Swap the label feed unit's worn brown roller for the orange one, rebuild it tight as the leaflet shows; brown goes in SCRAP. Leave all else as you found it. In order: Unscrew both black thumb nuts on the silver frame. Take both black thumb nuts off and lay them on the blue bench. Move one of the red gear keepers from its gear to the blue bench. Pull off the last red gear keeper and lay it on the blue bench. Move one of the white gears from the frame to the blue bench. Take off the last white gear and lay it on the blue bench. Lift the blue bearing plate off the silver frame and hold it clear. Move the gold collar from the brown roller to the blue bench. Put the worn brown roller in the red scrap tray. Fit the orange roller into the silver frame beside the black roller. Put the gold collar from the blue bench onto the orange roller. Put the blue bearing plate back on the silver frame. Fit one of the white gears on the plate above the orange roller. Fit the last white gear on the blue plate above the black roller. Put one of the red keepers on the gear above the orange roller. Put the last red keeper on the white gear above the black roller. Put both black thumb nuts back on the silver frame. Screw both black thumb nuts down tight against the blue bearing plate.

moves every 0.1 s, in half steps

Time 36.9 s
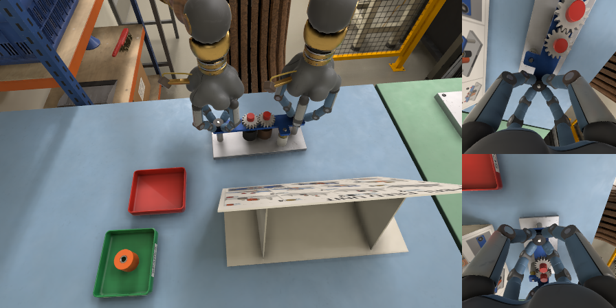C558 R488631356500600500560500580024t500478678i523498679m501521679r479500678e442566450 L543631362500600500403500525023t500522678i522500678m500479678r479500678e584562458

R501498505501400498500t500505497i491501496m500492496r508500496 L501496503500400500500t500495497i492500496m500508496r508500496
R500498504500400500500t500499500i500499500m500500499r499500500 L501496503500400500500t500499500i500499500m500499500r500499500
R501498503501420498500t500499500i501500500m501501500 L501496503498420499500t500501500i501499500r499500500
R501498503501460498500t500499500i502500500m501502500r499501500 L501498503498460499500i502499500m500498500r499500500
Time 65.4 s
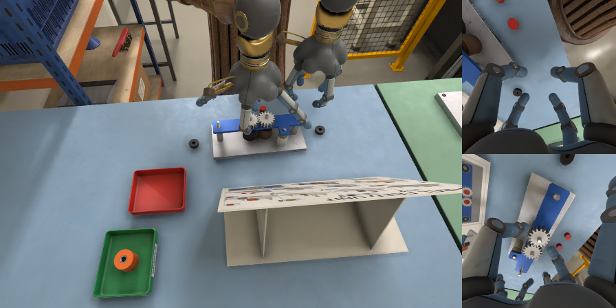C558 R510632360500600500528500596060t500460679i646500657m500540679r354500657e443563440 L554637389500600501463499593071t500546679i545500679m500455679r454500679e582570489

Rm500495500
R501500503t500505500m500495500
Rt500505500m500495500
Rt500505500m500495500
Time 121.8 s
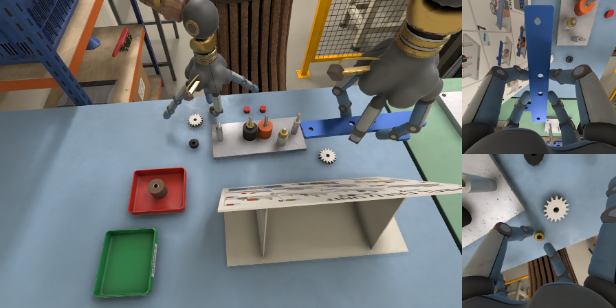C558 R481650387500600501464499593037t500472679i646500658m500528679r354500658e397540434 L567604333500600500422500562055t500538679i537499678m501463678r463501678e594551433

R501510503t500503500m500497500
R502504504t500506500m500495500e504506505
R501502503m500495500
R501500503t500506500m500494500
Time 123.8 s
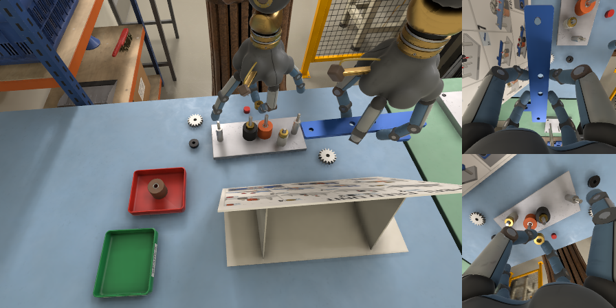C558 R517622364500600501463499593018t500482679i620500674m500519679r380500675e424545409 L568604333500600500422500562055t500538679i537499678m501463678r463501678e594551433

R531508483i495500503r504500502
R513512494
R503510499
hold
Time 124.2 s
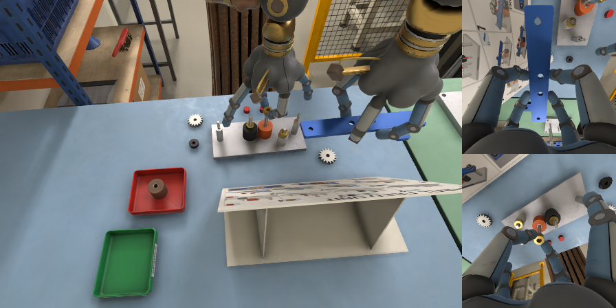C558 R521625361500600501463499593018t500482679i616500677m500519679r384500676e428546407 L567604333500600500422500562055t500538679i537499678m501463678r463501678e594551433

hold
hold
hold
R499500502499500502500
R497502501
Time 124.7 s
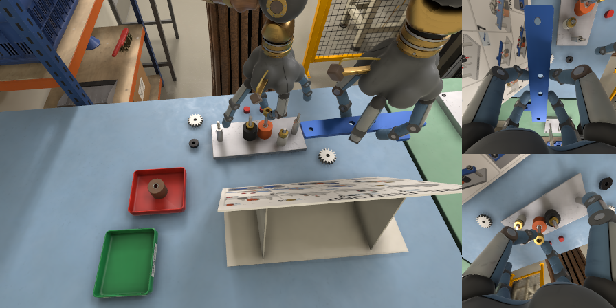C558 R521625361500600500463500593018t500482679i616500677m500519679r384500677e428546407 L567604333500600500422500562055t500538679i537499678m501463678r463501678e594551433

R497504501499500502500
R499506502
R501508503
R502506504
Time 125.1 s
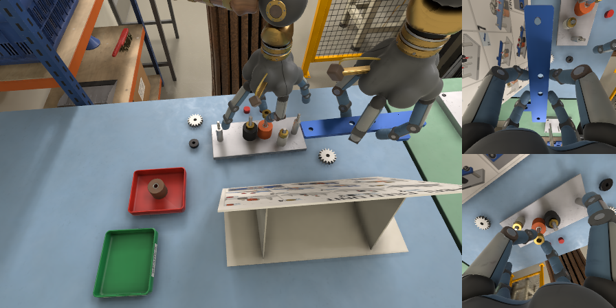C558 R520627361499600500463500593018t500482679i616500677m500519679r384500677e428546407 L567604333500600500422500562055t500538679i537499678m501463678r463501678e594551433

R502504504
hold
hold
hold
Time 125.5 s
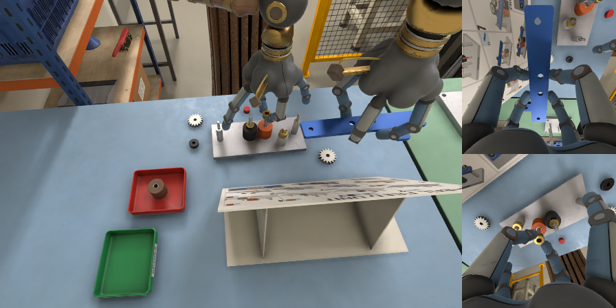C558 R521627361499600500463500593018t500482679i616500677m500519679r384500677e428546407 L567604333500600500422500562055t500538679i537499678m501463678r463501678e594551433

R501504503
R501510503
R501520503
R501528503
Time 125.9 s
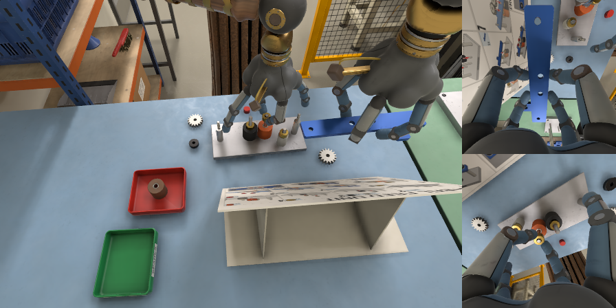C558 R521630361499600500463500593018t500482679i616500677m500519679r384500677e429546408 L567604333500600500422500562055t500538679i537499678m501463678r463501678e594551433

R501532503
R501530503
R501522503
R499514502
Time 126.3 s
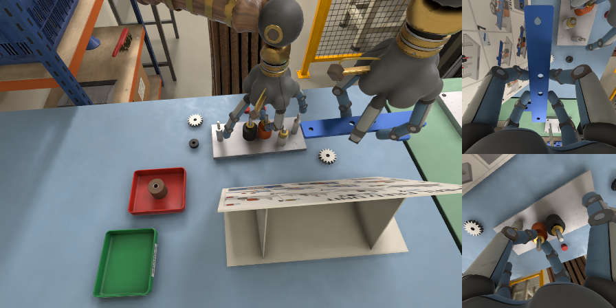C558 R521637361499600500463500593018t500482679i616500677m500519679r384500677e430548409 L567604333500600500422500562055t500538679i537499678m501463678r463501678e594551433

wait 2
R501498503
hold
Rt500506497m501491496
R501500503t500502499m500497499
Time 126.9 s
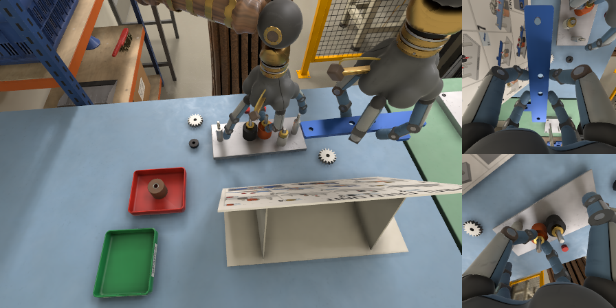C558 R521638361500600500463500593018t500482679i616500677m500520679r384500677e430548409 L567604333500600500422500562055t500538679i537499678m501463678r463501678e594551433

Rt500499500m500501500
Rt500499500
R501498503t500498500m500502500
Rt500498500m500503500
R501494503t500494500i506500497m500506500r494500498
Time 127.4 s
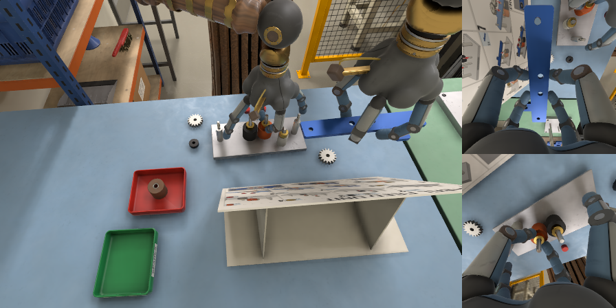C558 R521638361499600500463500593024t500478679i616500677m500522679r384500676e430548409 L567604333500600500422500562055t500538679i537499678m501463678r463501678e594551433

R501486503t500493500i516500491m500507500r483500491
R500476500i517500491m500505500r480500488
R492458493500504500500i516500490r484500489e496494495
R484438481500508500500i514500490r486500490e488490493
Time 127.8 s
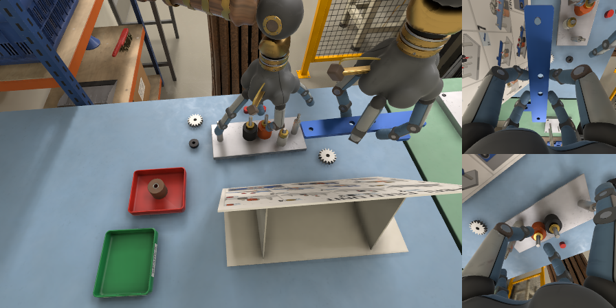C558 R519631359500600500465500594036t500472679i635500667m500528679r364500665e429547409 L567604333500600500422500562055t500538679i537499678m501463678r463501678e594551433

R469428463500516500500i512500490r491500493
R452432443500522500500i509500493r493500494
R437450423500530500500i505500496
R427472412502534501500r497500498 L500494504
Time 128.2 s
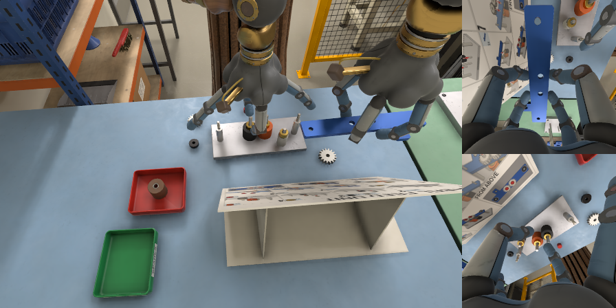C558 R508618345500600500483500599036t500472679i646500658m500528679r355500658e423543407 L567604333500600500422500562055t500538679i537499678m501463678r463501678e594551433

R421502406502536501500 L490486508
R424526408499536502500 L477478514
R434542423497532501500 L456476527
R448544439497524501500 L433482542
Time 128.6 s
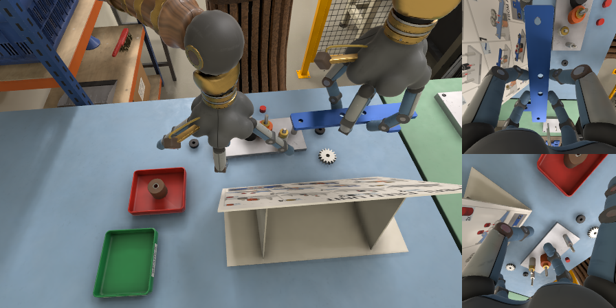C558 R493623328500600501506499600036t500472679i646500658m500528679r354500657e423541404 L562601335500600500422500562055t500538679i537499678m501463678r463501678e592552434

R465534461497516501500 L408502552
R482520480497510501500 L391524561
R494510494 L387546565
R500502500 L387560565e466514526
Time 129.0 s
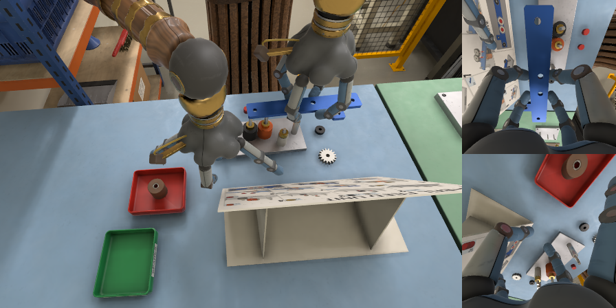C558 R488629321500600501515499599036t500472679i646500658m500528679r354500657e425540402 L536608349501600500422501562055t500538679i537499678m501463678r463501678e584557440

L395566558
L411566552
L434562540
L457554525
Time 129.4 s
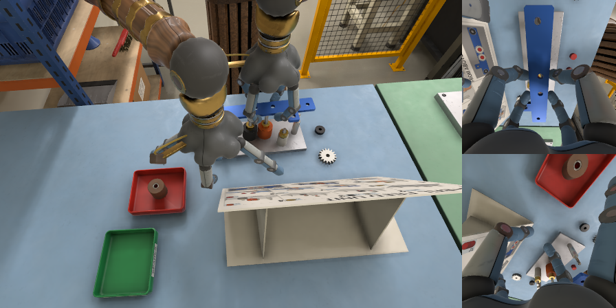C558 R488629321499600500515500599036t500472679i646500658m500528679r354500657e425540402 L518622359501600500422501562055t500538679i537499678m501463678r463501678e577559445

L480538514
L496522507
hold
hold
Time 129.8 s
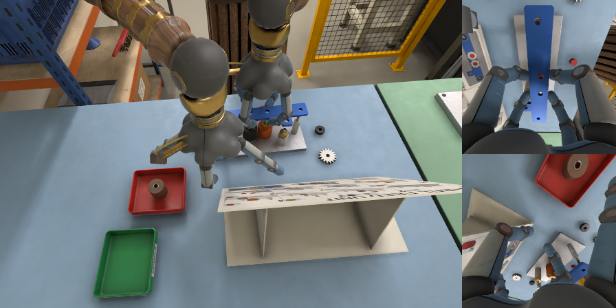C558 R488629321499600500514500599036t500472679i646500658m500528679r354500657e425540402 L516627360501600500422500562055t500538679i537499678m501463678r463501678e576559446

L502496501499498502500
L502498501
hold
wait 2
L502498504500502500500
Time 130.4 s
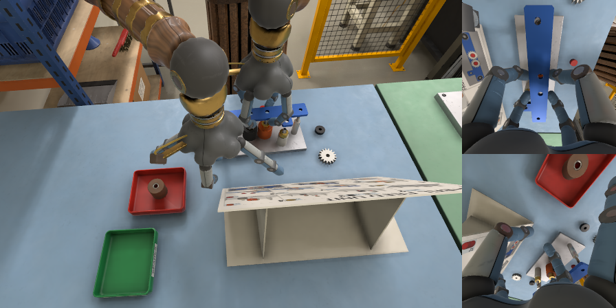C558 R488629321500600500514500599036t500472679i646500658m500528679r354500657e425540402 L516627360500600500421500562055t500538679i537499678m501463678r463501678e576559446

L502502504
L501504503
L501506503
L501506503
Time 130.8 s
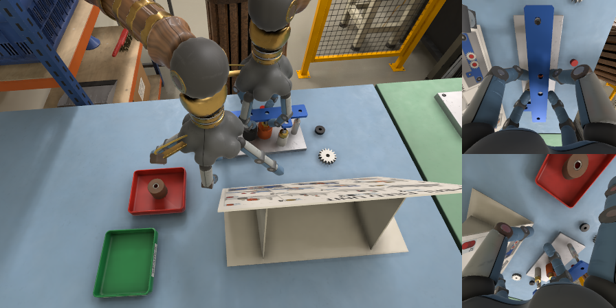C558 R488629321499600500514500599036t500472679i646500658m500528679r354500657e425540402 L516628360500600500422500562055t500538679i537499678m501463678r463501678e576559446

L502506504
hold
L503500502
hold
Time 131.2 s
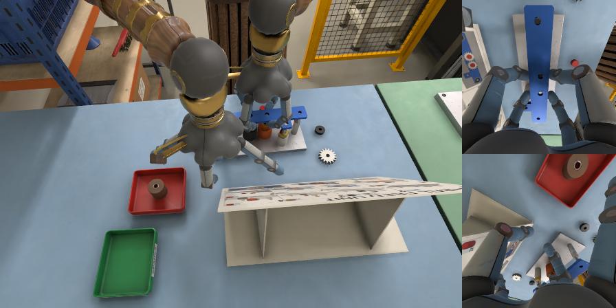C558 R488629321499600500514500599036t500472679i646500658m500528679r354500657e425540402 L517630360500600500422500562055t500538679i537499678m501463678r463501678e576559446

L501498503
hold
L501496503
hold
L501502503
L501512503
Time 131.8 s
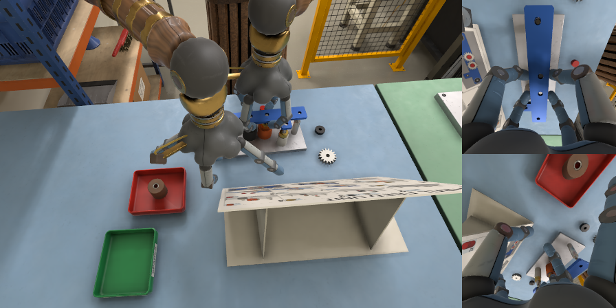C558 R488629321499600500514500599036t500472679i646500658m500528679r354500657e425540402 L516630360500600500422500562055t500538679i537499678m501463678r463501678e576559446

L502520504
L503522502
L501520503
L501514503
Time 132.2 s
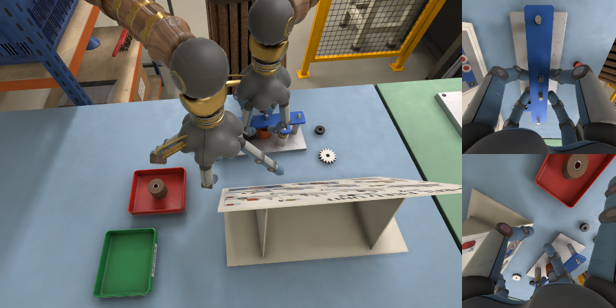C558 R488629321499600500514500599036t500472679i646500658m500528679r354500657e425540402 L516635360500600500422500562055t500538679i537499678m501463678r463501678e576559446

hold
hold
hold
L501500503t501495498i494504498m496506498r506496498
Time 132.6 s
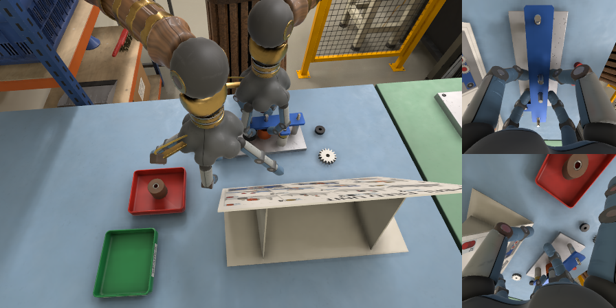C558 R488629321499600500514500599036t500472679i646500658m500528679r354500657e425540402 L516636360500600500422500562055t500538679i537499678m501463678r463501678e576559446

R501498503498500499500 Lt500501500i499500500m500501500r501500500
Li501500500m500499500r499500500
Lt500502500i502501500m499498500r498499500
L503496502499500502500t500502500i502501500m499498500r498499500
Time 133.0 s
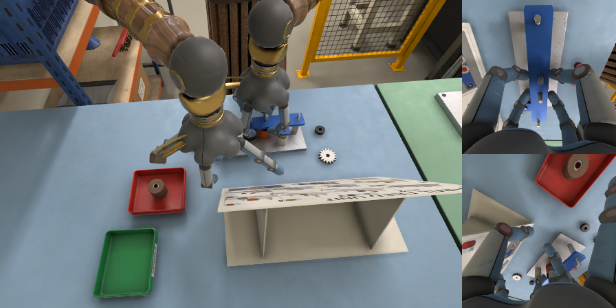C558 R488629321500600499514501599036t500472679i646500658m500528679r354500657e424541403 L516637360500600500422500563059t500540679i538498678m502462679r462502678e575559446

L503494502t500503500i503501500m499497500r497499500
L501488503t500505500i507501500m499493500r493498500
L502478504t500497500i498502500m498503500r499498500
L505460508500502500500t500490500i490501500m499510500r499499500
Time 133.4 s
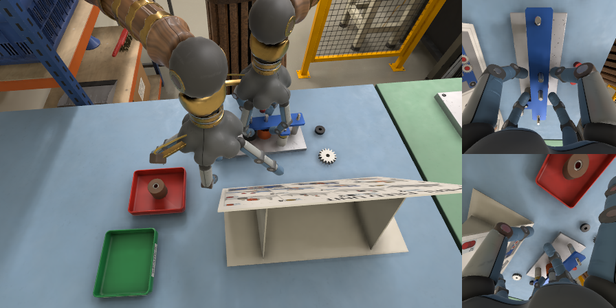C558 R488629321500600500514500599036t500472679i646500658m500528679r354500657e424541403 L517634360499600500422500563067t500544679i543499679m501457679r457501679e576560447

R504496505t500498500m500503500 L511446513500504500500t500488500m499512500r500499500
R515486507500498500500t500492500m500508500 L525452529501510498500t500488500i488500500m500512500
R529474510500496500500t500488500m500512500 L542468546501518498500t500498499i497500499m500503499r505500499
R552458517500492500500 L562488568500528500500t500495497i492500496m500509496r513500497
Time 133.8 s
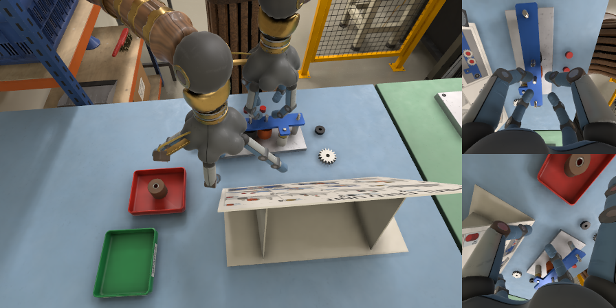C558 R491627322500600500513500599050t500465679i646500658m500534679r354500657e425540402 L521625365499600499427500569040t500530679i530500679m500471679r458500678e579563454

R576446525500486500500 L578502584500536500500t500496500i496500500m500504500r504500500
R600452532500482500500 L583520594501538498500t500497501i498500501r505500501
R616470537502480501500 L583536594502538497500t500498502i500500502m500500502r507500502
R625500537502480501500 L573548584502534497500i499500501r510500501
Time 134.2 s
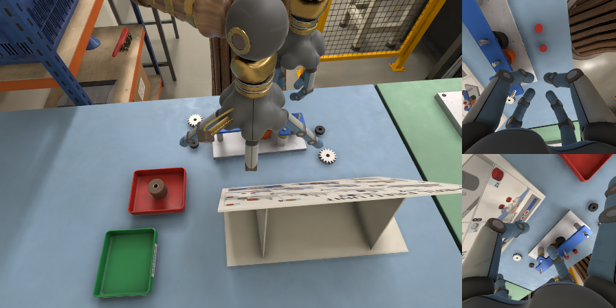C558 R511617328500600500500500600061t500460679i646500658m500540679r354500657e433539396 L538628384499600499449500586033t500527679i527500678m500474679r466500679e581570480

R626524536500480500500 L560550566499528497500t500496498i494500498m500506497r503500498
R626548536498478499500 L541540545499520497500t500499500i499500500m499500500r502500500
R623564536498478499500 L525526529502512497500m500499500r502500500
R620574537498480499500 L512512514r503500501
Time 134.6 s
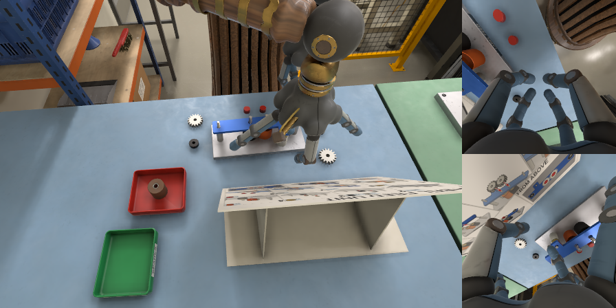C558 R539627336499600500484500599061t500460679i646500658m500540679r354500657e452539390 L548636394499600500463500593030t500525679i525500678m500476678r471500679e578571494

R616576537498480499500
R600568532499482497500
R580558527498486496500
R552540517497492498500
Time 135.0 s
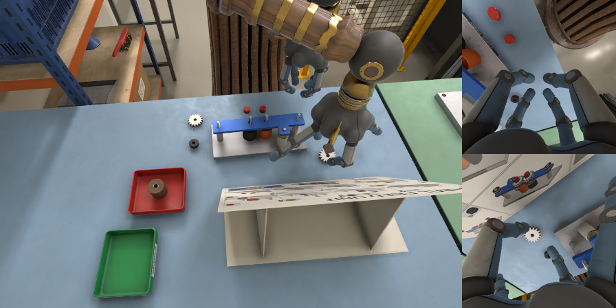C558 R561642342499600501472499596061t500460679i646500658m500540679r354500657e474539389 L548637394500600500463500593032t500526679i525500679m500474678r474500679e578571495

R529524510497496498500
R510510503
hold
hold
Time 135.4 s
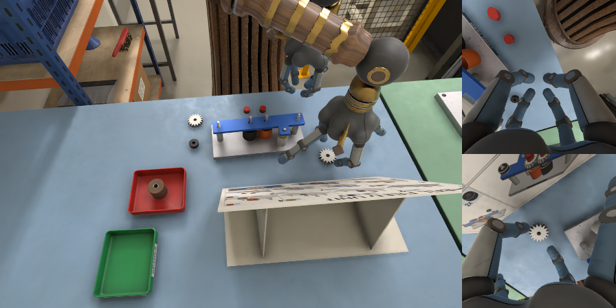C558 R565646343499600500470500595061t500460679i646500658m500540679r354500657e479540390 L548637395500600500463500593032t500526679i525500679m500474678r474500679e578571495

R499498502
hold
hold
R499506502500498500500
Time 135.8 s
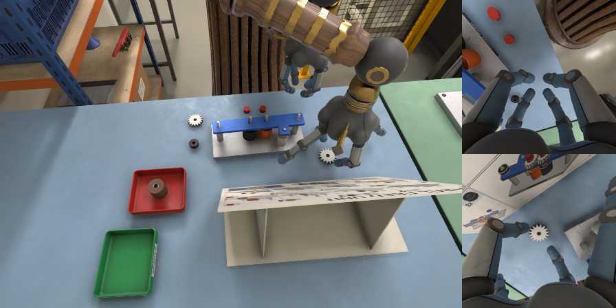C558 R565646343500600499470501595061t500460679i646500658m500540679r354500657e478540390 L548637395500600500463500593032t500526679i525500679m500474678r474500679e578571495

R500514500503498499500
R502522501
R499524502500500500500
R501518503
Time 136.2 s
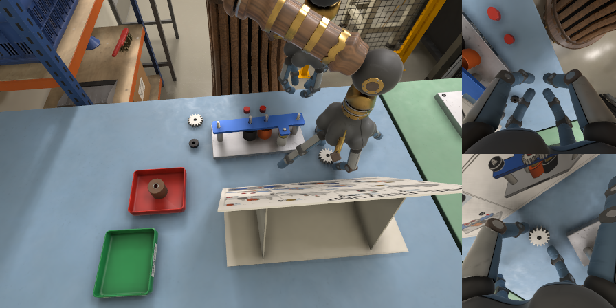C558 R565650343500600501469499595061t500460679i646500658m500540679r354500657e481540391 L548637395500600500463500593032t500526679i525500679m500474678r474500679e578571495

R499510502t500504500m500497500
R499504502t500506500m500495500
Rt500506500
Rt500506500m500495500
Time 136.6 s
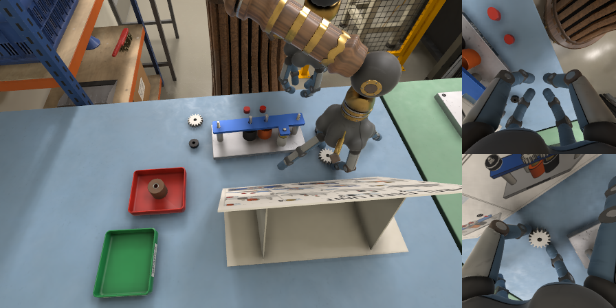C558 R565652343500600500469500595051t500466679i646500658m500536679r354500657e482540391 L548637395500600500463500593032t500526679i525500679m500474678r474500679e578571495

R498500503t500506500m500495500
Rt500506500m500495500
Rt500503500m500495500
Rt500504498i499500501m500495498r501500501 L503500502
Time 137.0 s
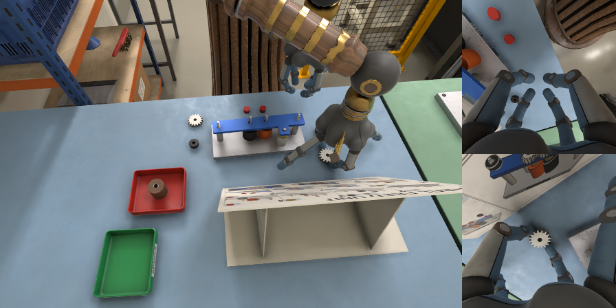C558 R565652343500600500469500595044t500470680i646500658m500533680r354500658e482540391 L548637395500600500463500593032t500526679i525500679m500474678r474500679e578571495

R499490502t500507496i495500504m500489495r504500504 L512500503
R499476502t500511494i493500506m500485492r508500507 L527498505
R496452502t500510495i492500506r509500507e477490484 L548498505
R491432507t500510495i492500506m500485493r508500507e462488482 L563500507
